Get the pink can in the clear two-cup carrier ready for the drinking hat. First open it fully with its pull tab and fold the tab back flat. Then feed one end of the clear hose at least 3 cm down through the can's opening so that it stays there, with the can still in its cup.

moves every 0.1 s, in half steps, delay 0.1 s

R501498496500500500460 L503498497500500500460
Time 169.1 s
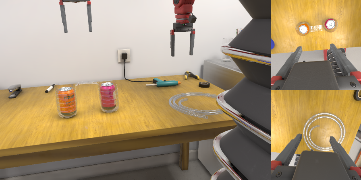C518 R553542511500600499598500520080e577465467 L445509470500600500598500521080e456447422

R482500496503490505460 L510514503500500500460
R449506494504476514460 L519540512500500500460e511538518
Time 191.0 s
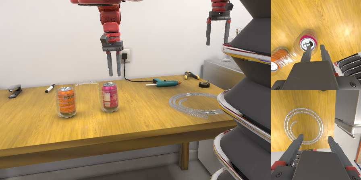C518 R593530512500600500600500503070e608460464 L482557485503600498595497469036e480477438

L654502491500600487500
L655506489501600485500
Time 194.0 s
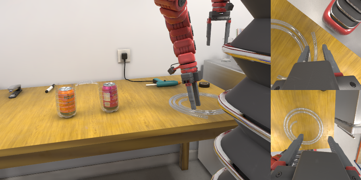C518 R594531512500600500600500503070e608460464 L559586459520597486441500419036e529482440

L493532496500498500500
L495532496
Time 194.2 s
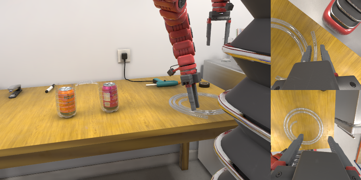C518 R594531512500600500600500503070e608460464 L558588460520597486441500419024e528484440

L497530497500500500500
L493524502502502501500
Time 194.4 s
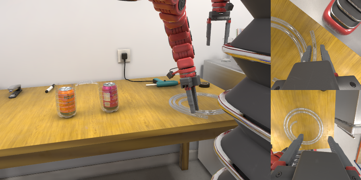C518 R594531512500600500600500503070e608460464 L558591459520597485442500419024e528486441

L488518505502506501500
L474510510502514501500
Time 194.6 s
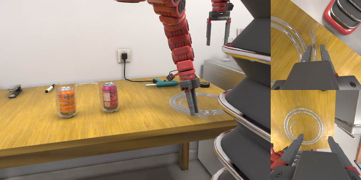C518 R594531512500600500600500503070e608460464 L558594459520597485441500419024e528488442

L460504519500522500500
L451500528500528500500
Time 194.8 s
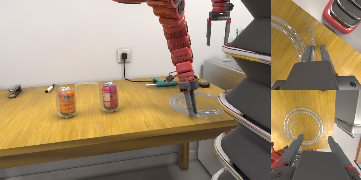C518 R594531512500600500600500503070e608460464 L556595461519597485438500421024e526490443

L445500535500532500500
L448500536500530500500
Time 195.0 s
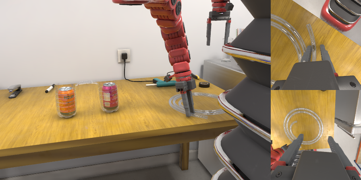C518 R594531512500600500600500503070e608460464 L552595463518597483432500427024e523491445

L455500534502526501500
L470502522
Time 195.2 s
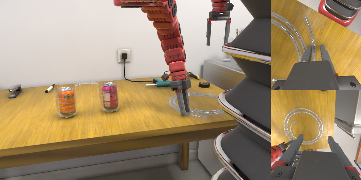C518 R594531512500600500600500503070e608460464 L548595466517597482426500433024e521493447

hold
L492498504500504500500
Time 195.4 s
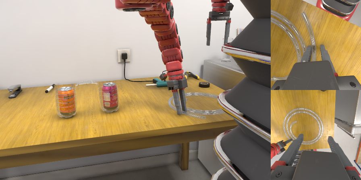C518 R594531512500600500600500503070e608460464 L546596468516597481423500436024e520494447

hold
hold
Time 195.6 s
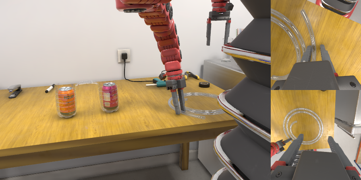C518 R594531512500600500600500503070e608460464 L545596468515597481423500437024e520495448

hold
L499498496500500500485
